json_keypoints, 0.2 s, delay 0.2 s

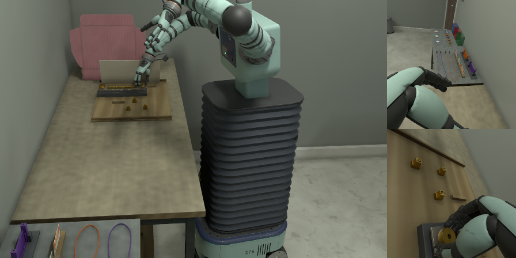R 409 -333 62, -1 -1 -100, 83 56 -1, 26, tips 13 20 105, 18 59 106, 4 59 105. L 484 234 458, 76 -17 -63, -2 -97 24, 81, tips 13 10 103, 18 -89 104, 3 -89 105. Base. Camera 718 1663 860, -24 -85 -46, -96 26 2
{"right": {"points": [409.7, -331.8, 182.5, 389.3, -346.0, 62.8, 427.8, -320.2, 62.1], "thumb": [13.1, 20.0, 104.9], "index": [17.6, 58.7, 105.7], "middle": [3.8, 59.1, 105.5]}, "left": {"points": [393.0, 254.0, 533.2, 483.3, 184.9, 470.1, 485.2, 282.5, 446.0], "thumb": [12.7, 10.3, 103.3], "index": [17.8, -89.0, 104.3], "middle": [3.4, -89.5, 105.3]}, "base": [0.0, 0.0, 0.000]}

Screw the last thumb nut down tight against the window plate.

{"right": {"points": [410.4, -333.5, 181.9, 401.9, -343.6, 61.9, 419.3, -324.4, 61.9], "thumb": [12.9, 25.3, 104.2], "index": [17.6, 51.7, 105.1], "middle": [3.8, 55.0, 104.6]}, "base": [-0.1, 0.0, 0.000]}
